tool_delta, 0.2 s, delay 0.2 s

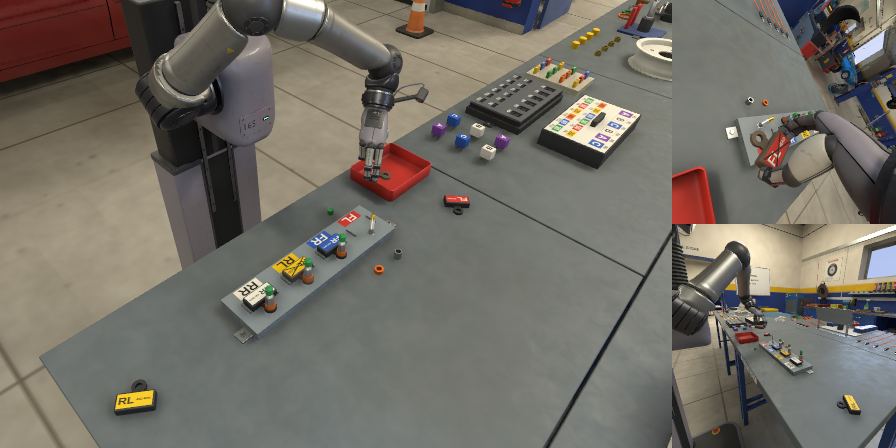R 102 551 777, 0 100 0, -21 0 -98, 52, tips 12 9 105, 20 73 105, 5 73 105, -9 36 48. Base. Camera 1524, 3 68 74, 100 -4 0

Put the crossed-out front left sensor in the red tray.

R505406518500500419485t500511499i500496500m499493499r500499501 B500500500
